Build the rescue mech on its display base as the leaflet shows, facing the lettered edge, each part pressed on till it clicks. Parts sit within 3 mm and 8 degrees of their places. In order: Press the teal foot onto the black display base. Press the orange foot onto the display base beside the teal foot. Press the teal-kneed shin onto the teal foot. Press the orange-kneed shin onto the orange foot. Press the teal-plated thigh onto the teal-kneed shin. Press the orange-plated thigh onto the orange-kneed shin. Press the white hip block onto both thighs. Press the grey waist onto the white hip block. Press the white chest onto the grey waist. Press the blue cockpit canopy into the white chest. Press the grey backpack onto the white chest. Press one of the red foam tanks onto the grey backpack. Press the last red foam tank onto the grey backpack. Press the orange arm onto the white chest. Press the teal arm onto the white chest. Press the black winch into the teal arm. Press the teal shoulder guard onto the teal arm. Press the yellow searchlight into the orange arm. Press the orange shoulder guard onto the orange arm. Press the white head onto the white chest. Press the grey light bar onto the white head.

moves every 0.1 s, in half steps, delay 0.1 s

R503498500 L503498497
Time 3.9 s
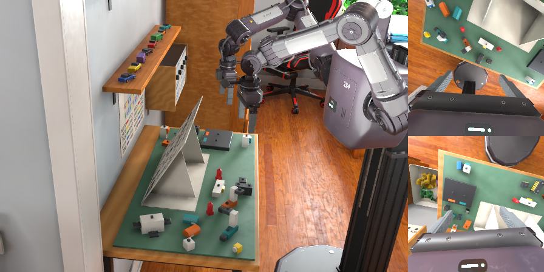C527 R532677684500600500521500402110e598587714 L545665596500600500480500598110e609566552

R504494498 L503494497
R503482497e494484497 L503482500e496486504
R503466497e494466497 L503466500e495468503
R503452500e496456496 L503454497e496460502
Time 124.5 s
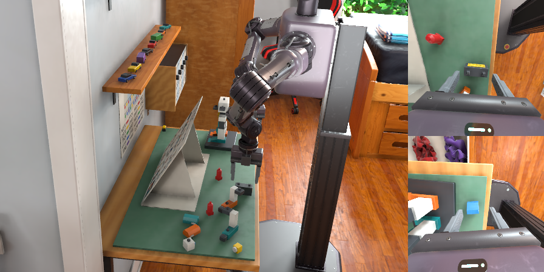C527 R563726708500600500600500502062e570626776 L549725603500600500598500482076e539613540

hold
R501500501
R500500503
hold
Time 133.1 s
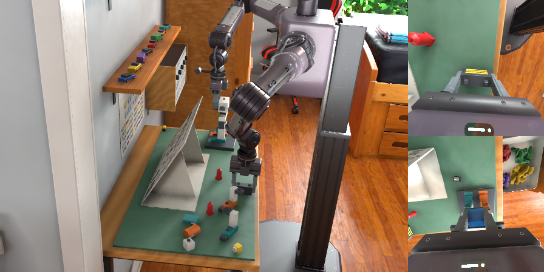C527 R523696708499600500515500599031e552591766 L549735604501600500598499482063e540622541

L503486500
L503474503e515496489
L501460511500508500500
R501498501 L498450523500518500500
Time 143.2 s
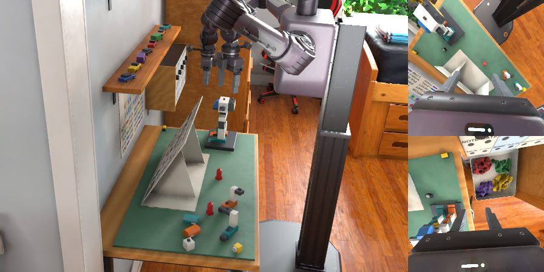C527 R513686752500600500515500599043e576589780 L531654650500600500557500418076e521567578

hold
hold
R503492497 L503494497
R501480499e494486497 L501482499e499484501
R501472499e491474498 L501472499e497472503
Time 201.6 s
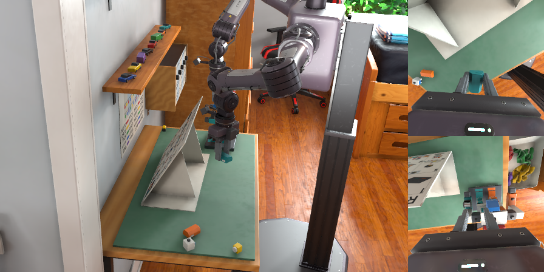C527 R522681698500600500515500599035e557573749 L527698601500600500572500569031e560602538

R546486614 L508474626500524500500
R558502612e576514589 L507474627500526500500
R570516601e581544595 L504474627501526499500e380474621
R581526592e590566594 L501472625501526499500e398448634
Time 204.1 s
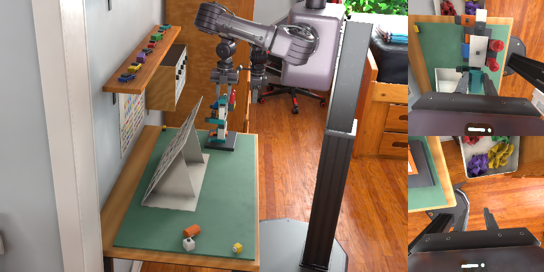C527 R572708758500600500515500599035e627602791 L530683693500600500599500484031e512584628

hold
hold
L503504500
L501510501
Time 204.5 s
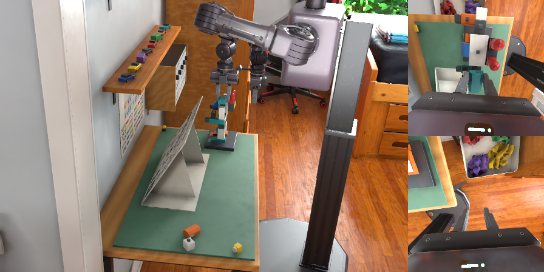C527 R572708758500600500515500599035e627602791 L530683693500600500599500484031e511584628

L501516501
L501518499
L503520497
L503520497
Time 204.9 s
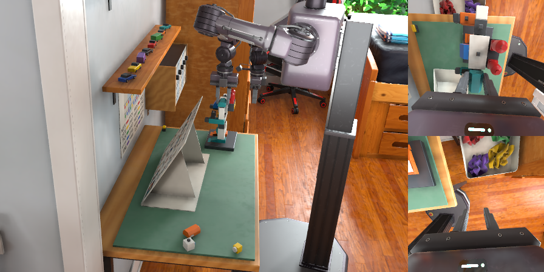C527 R572708758500600500515500599035e627602791 L530687694500600500599500484031e511586629

L503518497
L501524499
L501524499
L503518500
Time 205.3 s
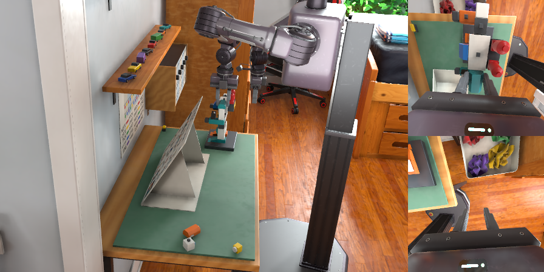C527 R572708757500600500515500599035e627602791 L530688693500600500599500484031e511587629

L503506500
L503496500
hold
L503496497
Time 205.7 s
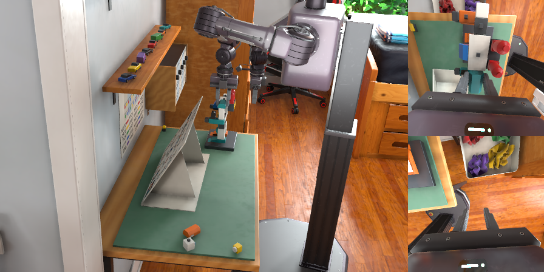C527 R571708758500600500515500599035e627602791 L530688693500600499599500484032e511587630

hold
hold
L501496499503500500513
L501494499
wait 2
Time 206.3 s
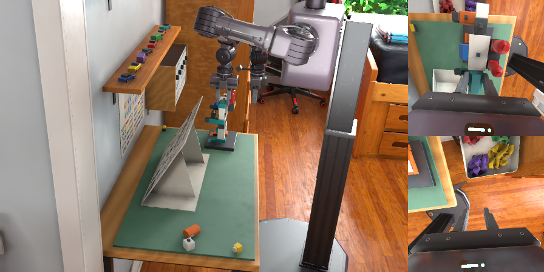C527 R572708758500600500515500599035e627602791 L530688693500600499599500484032e511587629

hold
hold
hold
L503498497
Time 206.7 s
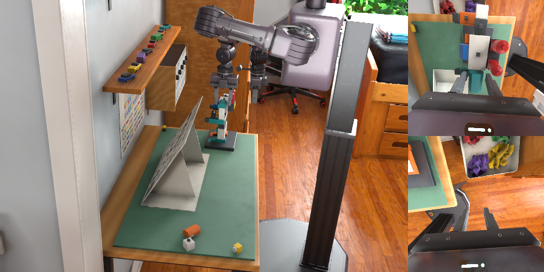C527 R572708758500600500515500599035e627602791 L530687694500600500599500484044e511587629

L503488497
L501474496
L501460490500502500500
L500452479500504500494
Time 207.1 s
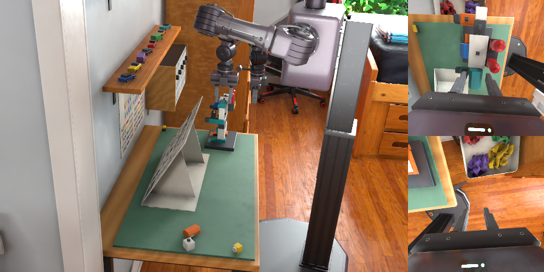C527 R572708758500600500515500599035e627602791 L530685693500600500599500484044e511586628

L503466449500508500500e498470455
L504486420500510500500
L504508394500510500500
L503524377500512500500
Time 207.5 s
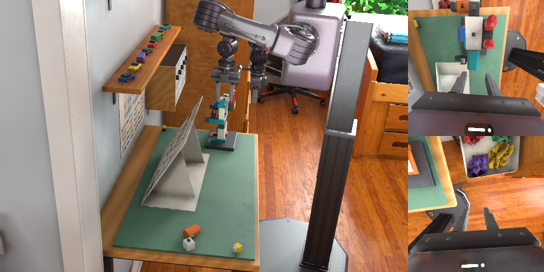C527 R572708758500600500515500599035e627602791 L531678680500600500597500478039e510580618

L503532371500512500494
L505538372499512499500e514516389
L505542375499512499500e525518385
L502542375499512501500e537530378
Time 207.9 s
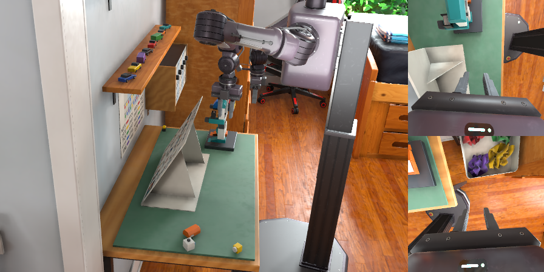C527 R571708758500600500515500599035e627602791 L531686653501600500595500469032e511583592

L502542375499514501500e558552361
L502542372500514500500e583554360
L502542372500514500500
L502542375500514500500
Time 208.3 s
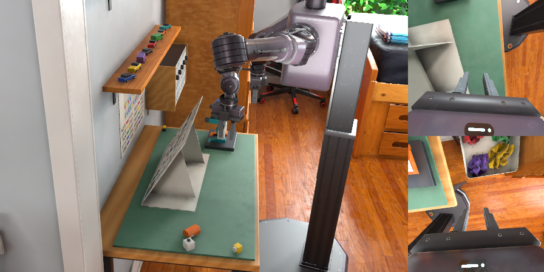C527 R571708758500600500515500599035e627602791 L531695625500600500591500459032e525593562

L504542379500514500500
L504542382499516501500
L506542379499516501500e637520449
L506540376500514500500e617492468
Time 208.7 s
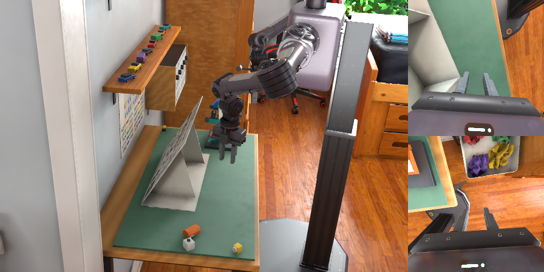C527 R572708758500600500515500599035e627602791 L532704602500600501587500451032e557603539

L506538371497514500500
L503536374499514501500
L506536376499514501500
L510538375499514501500e547490499
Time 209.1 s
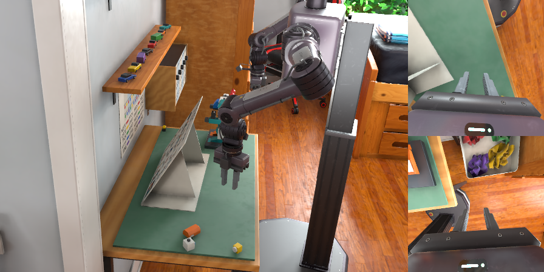C527 R572708758500600500515500599035e626602791 L533714571501600500581500441032e579601535

L513538375500514500500e534496501
L513536375501512501500
L514534380500512500500
L514532389499512501500
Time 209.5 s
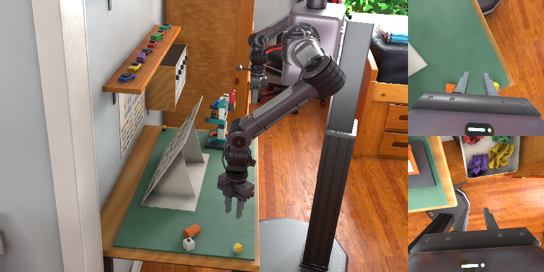C527 R572708758500600500515500599035e626602791 L536722543500600501574500433032e587599535

L512528409499510501500e486502498
L512522427499510501500e482504500
L507516453499508501500e475500501
L504512477500506500500e476496500
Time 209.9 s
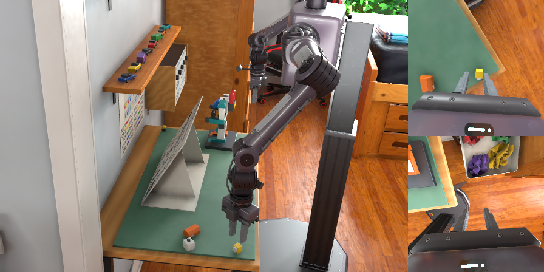C527 R571708757500600500515500599035e626602791 L538728524500600500569500427032e583599535

L502506491500504500500e483498501
hold
hold
hold
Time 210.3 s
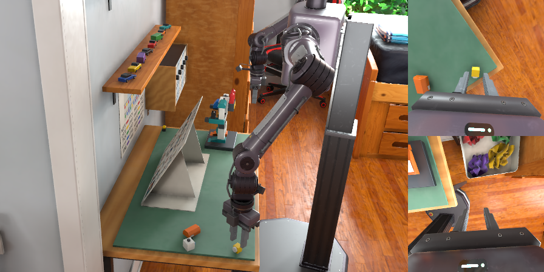C527 R571708757500600500515500599035e626602791 L538730522500600500567500425032e579598535

hold
L502498504
L502498507
hold
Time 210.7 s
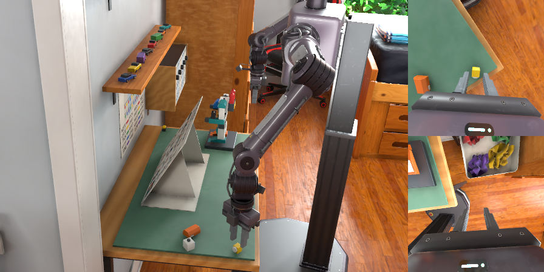C527 R571708757500600500515500599035e626602791 L538730522500600500567500426032e579598535

hold
L503500500
L503506500
L501514499e477500501
L500524500e462502503
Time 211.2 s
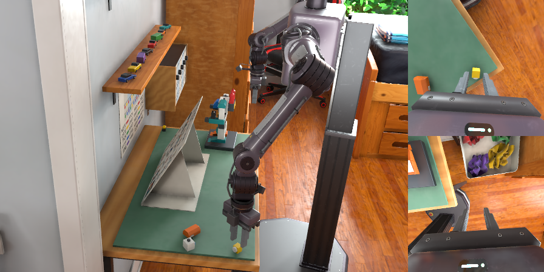C527 R572708757500600500515500599035e626602791 L538730522500600500567500426032e579598535

L501530499500500500494e455506505
L500524500e463506505
L503514500e478504504
L503506503e490502502
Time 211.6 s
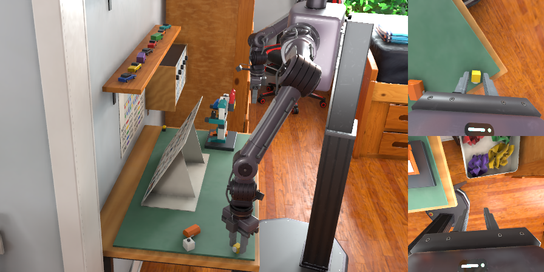C527 R571708757500600500515500599035e626602791 L538736522500600500567500426032e570599536

L504500501499500501494e497500500
hold
L500498500500500500494
hold
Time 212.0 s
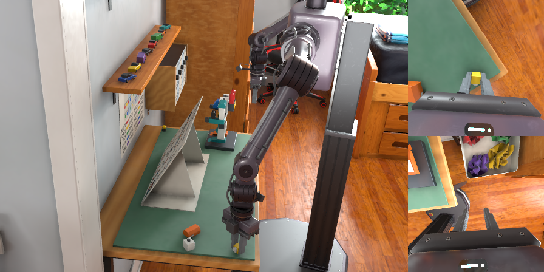C527 R571708757500600500515500599035e626602791 L538737522500600500567500426020e569599536

L501498501500500500494
hold
hold
hold
L501488501
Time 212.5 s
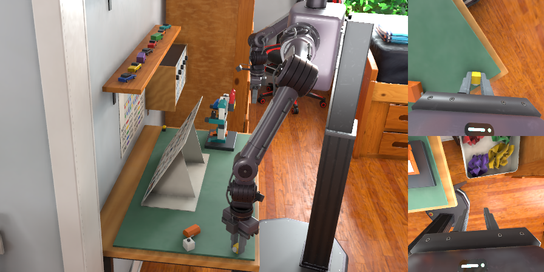C527 R571708757500600500515500599035e626602791 L538737522500600500567500426020e569599536

Re497502500 L500474503e515484498
L501462517500504500500e527474497
L502454537500510500500
L499452569500514500500
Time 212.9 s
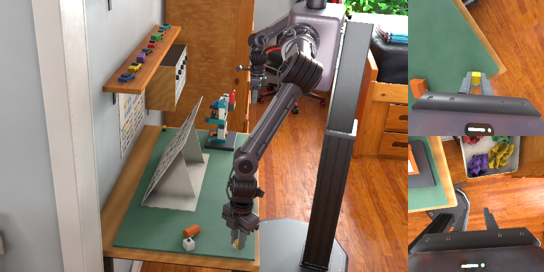C527 R572708757500600500515500599035e626602791 L538732524500600500566500425020e573596536

L498454598500514500500
L495456614500514500500
L494460621500514500500e514498499
L495462625501514499500
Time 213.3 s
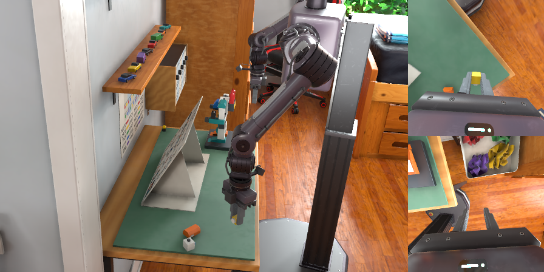C527 R572708758500600500515500599035e626602791 L537722543500600500558500418020e580591535

L494464624501514499500
L495464622500514500500
L494460624500514500500
L494458624500514500500
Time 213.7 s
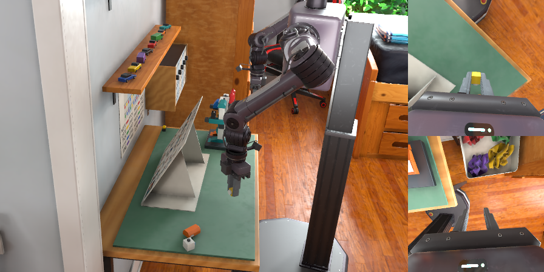C527 R572708758500600500515500599035e626602791 L535714570500600500548500412020e577593535

L494458621501514499500
L492456619501514499500
L492454619500514500500
L492454619500514500500
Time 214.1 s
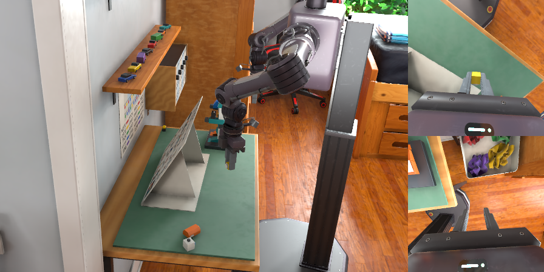C527 R572708758500600500515500599035e626602791 L533704598500600500538500408020e560600538

L491454618500514500500e371530575
L492454619500514500500e368510596
L494454621500516500500e373484614
L496456621501514499500e388452631
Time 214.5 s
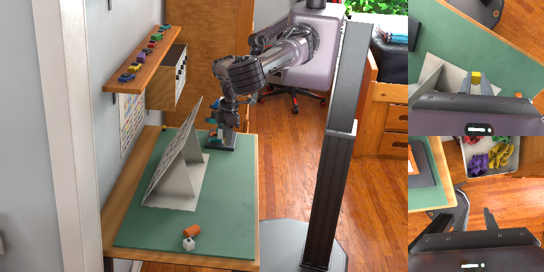C527 R571708758500600500515500599035e626602791 L531694624500600500528500404020e533606554

L496458621500514500500e408426638
L495460622500514500500e433412647
L495462622500514500500e460410647
L497466623500514500500e477434633
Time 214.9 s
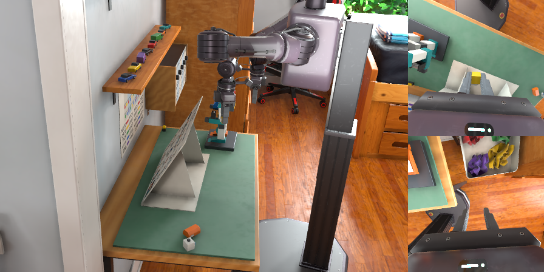C527 R571708758500600500515500599035e627602791 L530686648500600500518500402020e512591585

L497470623503514500500e492470625
L498472625503514500500e505468620
L497476623503514500500e518468621
L498484625501514501500e523486618
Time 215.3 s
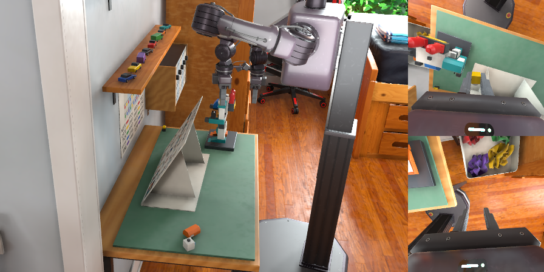C527 R572708758500600500515500599035e627602791 L528678679500600499507499400020e510580614

L498492625501514501500e529502615
L499504623501514499500e536512613
L499516620501514499500
L498538603501514501500
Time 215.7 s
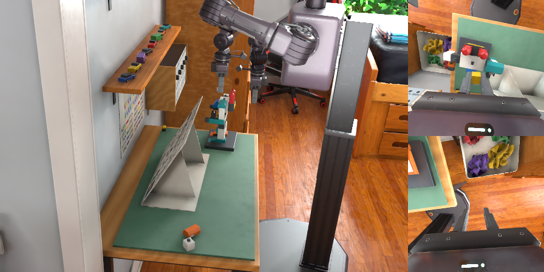C527 R572708758500600500515500599035e627602791 L527677707501600499496499400020e517579639

L500556578503512503500e538552577
L500564545503510503500e525554550
L498564520501508501500
L497550503
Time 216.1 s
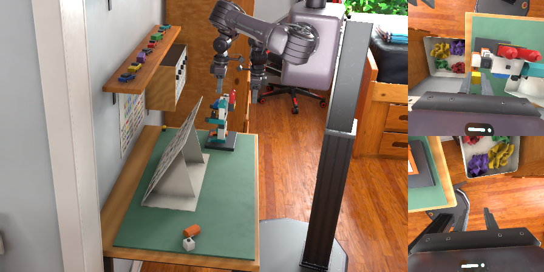C527 R572708758500600500515500599035e626602791 L527688726500600499487499401020e525588657

L500530497
L501514496
hold
hold
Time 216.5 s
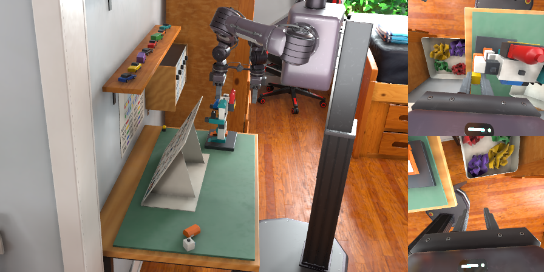C527 R571708758500600500515500599035e626602791 L527696727500600500485500401020e526593659

hold
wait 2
L501498493
L500498492
hold
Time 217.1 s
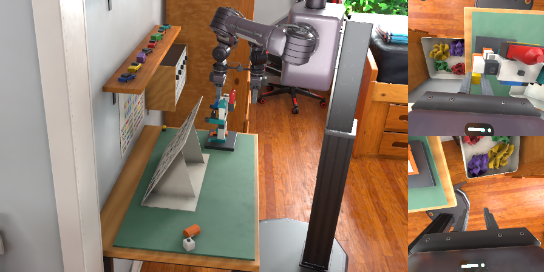C527 R572708758500600500515500599035e627602791 L527696726500600500485500401020e526593659

hold
L504504498
L504510498500502500500
L501514499
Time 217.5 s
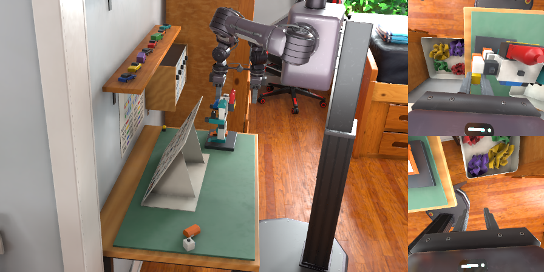C527 R572708758500600500515500599035e626602791 L527696726500600500485500401020e526593659

L500516497e502522504
L501520496e500526503
L501522496e500526506
L503518497e503524505
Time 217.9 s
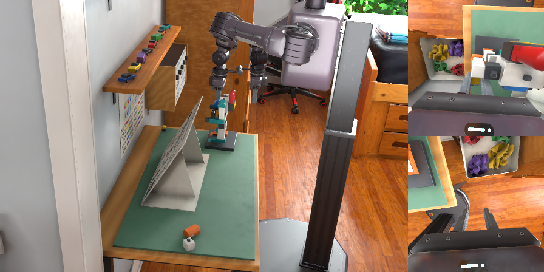C527 R572708758500600500515500599035e627602791 L527700726500600500484500401020e526597659

L504520496e505520507
L503520494
L503516494
L503506494
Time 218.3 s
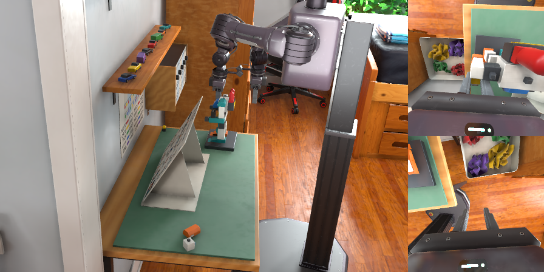C527 R572708758500600500515500599035e626602791 L527701726500600500484500401020e526599659

L503496494
L503496494
hold
hold
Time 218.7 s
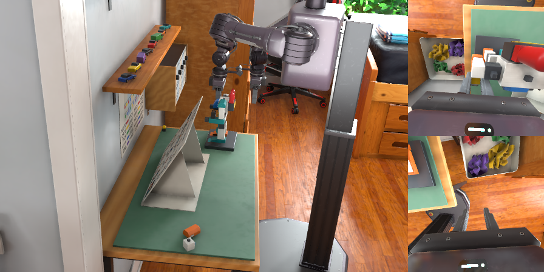C527 R571708758500600500515500599035e626602791 L527700726500600500484500401020e525599659

L504498496500500500512
hold
L503498497
hold
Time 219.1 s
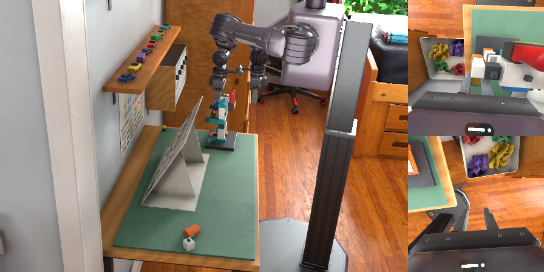C527 R572708758500600500515500599035e626602791 L527700726500600500484500401020e525598658

hold
hold
hold
L500496497
L500486497
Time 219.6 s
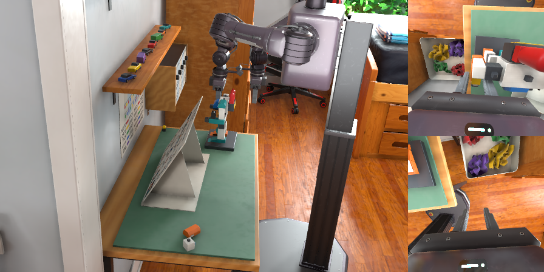C527 R572708758500600500515500599035e627602791 L527700726500600500484500401032e525598659

L501470496
L501444493500498500500
L501420487500496500512
L498414466500494500500
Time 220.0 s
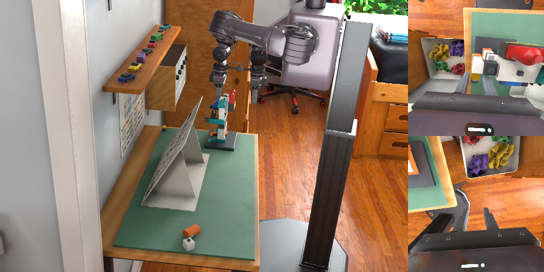C527 R572708758500600500515500599035e626602791 L527694726500600500485500401032e524595657

L498422442500488500500e472446445
L495440412500484500500e468442425
L494460387499480499500e462456404
L495482371499480499500e460480392
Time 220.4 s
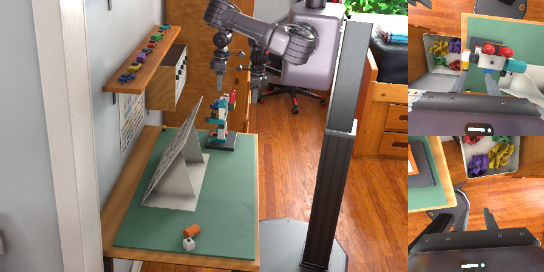C527 R572708758500600500515500599035e626602791 L526677714499600500493500400044e518582644

L497500368499480499500e466494386
L501514367499480499500e476504389
L503520368500482500500
L506524371500484500500
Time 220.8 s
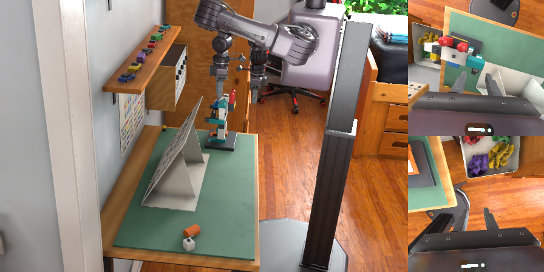C527 R572708758500600500515500599035e627602791 L525676686500600500509500400044e511580619

L509530371499486499500
L512534371499486499500e514520383
L513536372499486499500e526520381
L512536373500488500500e541532373
